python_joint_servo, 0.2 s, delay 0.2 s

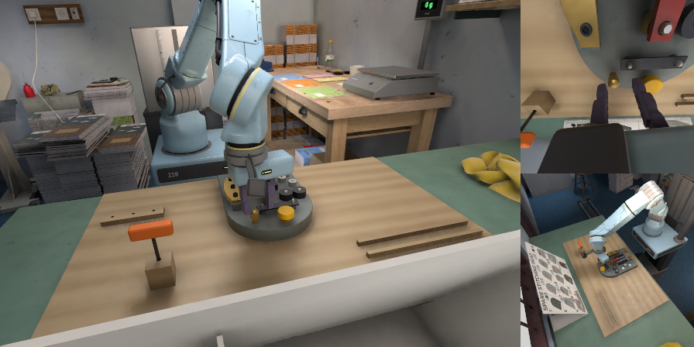R joints -32 44 -32 94 12 59 144, 597 114 75, 0 0 -100, -17 98 0, 33. Torso joints 506. Camera 1021 46 349, -88 19 -44, 23 97 -4
arm.servo_j([-0.567, 0.764, -0.556, 1.642, 0.217, 1.028, 2.509])
arm.gripper.move(0.033)
torso.move(0.506)

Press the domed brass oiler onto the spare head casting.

arm.servo_j([-0.596, 0.672, -0.608, 1.571, 0.089, 1.218, 2.503])
